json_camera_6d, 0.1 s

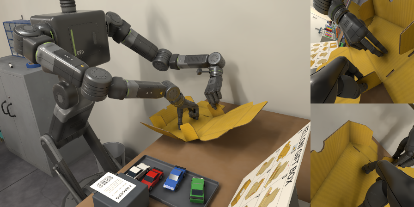R 155 88 1177, 19 93 33, 69 -36 63, 96, tips 14 -14 122, 24 106 124, 8 104 125, -10 40 67, -21 39 60. L 288 14 1192, 33 93 18, 63 -36 69, 0, tips 14 -42 124, 16 -53 125, 6 -45 63, -10 -42 56, -22 -42 51. Base. Camera 1390, -5 -91 -41
{"right": {"position": [0.155, 0.088, 1.177], "rotation": [-0.702, -0.104, 0.705, 0.687, -0.362, 0.630], "gripper": 0.096, "thumb": [0.014, -0.014, 0.122], "index": [0.024, 0.106, 0.124], "middle": [0.008, 0.104, 0.125], "ring": [-0.010, 0.040, 0.067], "little": [-0.021, 0.039, 0.060]}, "left": {"position": [0.288, 0.014, 1.192], "rotation": [-0.705, 0.121, 0.698, 0.625, -0.358, 0.694], "gripper": 0.000, "thumb": [0.014, -0.042, 0.124], "index": [0.016, -0.053, 0.125], "middle": [0.006, -0.045, 0.063], "ring": [-0.010, -0.042, 0.056], "little": [-0.022, -0.042, 0.051]}, "base": [0.000, 0.000, 0.000]}

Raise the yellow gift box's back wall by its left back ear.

{"right": {"position": [0.153, 0.103, 1.179], "rotation": [-0.703, -0.108, 0.703, 0.691, -0.339, 0.638], "gripper": 0.096, "thumb": [0.016, -0.009, 0.124], "index": [0.024, 0.106, 0.124], "middle": [0.007, 0.109, 0.126], "ring": [-0.010, 0.040, 0.066], "little": [-0.021, 0.039, 0.059]}, "left": {"position": [0.270, 0.008, 1.206], "rotation": [-0.682, 0.206, 0.702, 0.618, -0.351, 0.703], "gripper": 0.000, "thumb": [0.019, -0.073, 0.108], "index": [0.023, -0.022, 0.108], "middle": [0.006, -0.045, 0.063], "ring": [-0.010, -0.043, 0.056], "little": [-0.021, -0.042, 0.051]}, "base": [0.000, 0.000, 0.000]}
